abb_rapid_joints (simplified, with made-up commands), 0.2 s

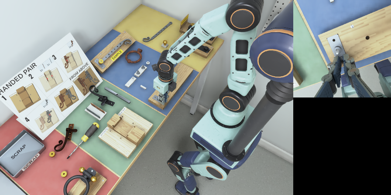R joints -3 9 17 141 -5 31 24, 308 97 42, 0 0 -100, 0 -100 0, 8. Torso joints 363. Base. Camera -68 633 1045, 37 -41 -83, -74 -67 -1
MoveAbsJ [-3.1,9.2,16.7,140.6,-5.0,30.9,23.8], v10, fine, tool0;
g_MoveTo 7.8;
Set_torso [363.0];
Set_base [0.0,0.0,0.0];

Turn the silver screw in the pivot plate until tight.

MoveAbsJ [-8.0,9.5,12.1,140.4,-3.5,30.5,51.5], v100, fine, tool0;
g_MoveTo 0.0;
Set_base [0.0,0.1,0.0];
